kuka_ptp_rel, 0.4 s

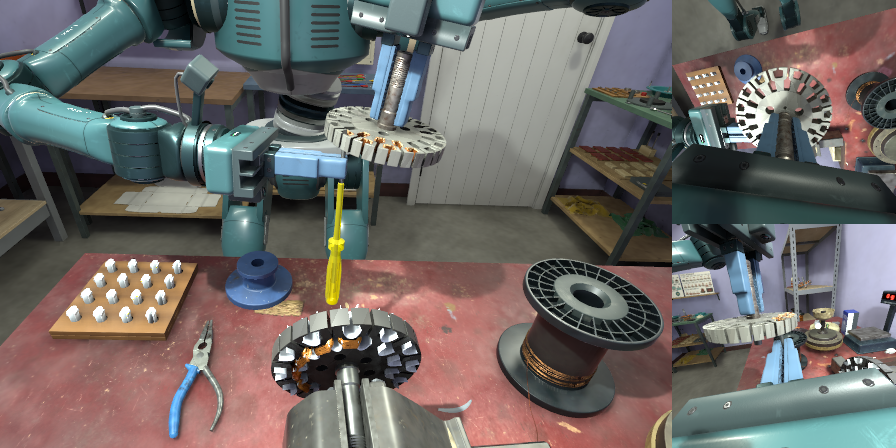R joints 61 32 -75 96 -30 24 -91, 473 85 271, 9 100 -2, 99 -8 12, 3. L joints 103 42 -84 104 -73 95 40, 434 143 321, -1 -14 -99, 39 91 -13, 17. Torso joints 390. Base. Camera 844 77 432, -85 3 -53, 0 100 4

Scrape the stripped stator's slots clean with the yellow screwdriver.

R: PTP_REL {A1 -2.23, A2 -0.14, A3 1.03, A4 -1.25, A5 -0.20, A6 1.43, A7 -1.85}
R: GRIP(0.3)
L: PTP_REL {A1 -0.02, A2 0.09, A3 0.01, A4 0.08, A5 -0.01, A6 -0.01, A7 -0.01}
L: GRIP(0.0)
